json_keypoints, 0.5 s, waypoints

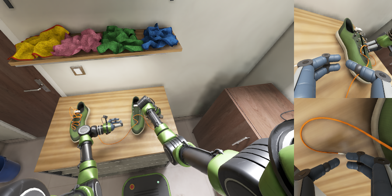R 548 -134 907, 7 -3 -100, 31 95 -1, 13, tips 0 -16 129, 12 15 130, -12 14 131. L 532 122 972, 58 -64 -50, -49 -77 41, 10, tips 0 14 129, 12 -13 131, -12 -13 131. Base. Camera 108 -10 1785, 59 -9 -80, -15 -99 0
{"right": {"points": [539.5, -130.4, 1026.1, 543.3, -149.7, 906.6, 553.6, -118.3, 906.4], "thumb": [0.0, -15.7, 129.2], "index": [11.5, 14.6, 130.5], "middle": [-11.5, 14.5, 130.7]}, "left": {"points": [462.4, 198.7, 1031.5, 525.0, 110.1, 978.0, 539.9, 133.4, 965.6], "thumb": [0.0, 14.3, 129.5], "index": [11.5, -13.4, 130.9], "middle": [-11.5, -12.8, 130.7]}, "base": [0.0, 0.0, 0.000]}

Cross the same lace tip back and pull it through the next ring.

{"right": {"points": [494.5, -155.9, 1026.3, 523.1, -155.3, 908.6, 552.7, -145.9, 920.5], "thumb": [0.0, -15.6, 129.3], "index": [11.5, 14.5, 130.4], "middle": [-11.5, 14.6, 130.6]}, "left": {"points": [462.5, 198.3, 1031.5, 525.2, 109.7, 978.0, 540.0, 133.0, 965.6], "thumb": [0.0, 14.3, 129.2], "index": [11.5, -12.8, 130.5], "middle": [-11.5, -13.0, 130.4]}, "base": [0.2, 0.4, 0.000]}
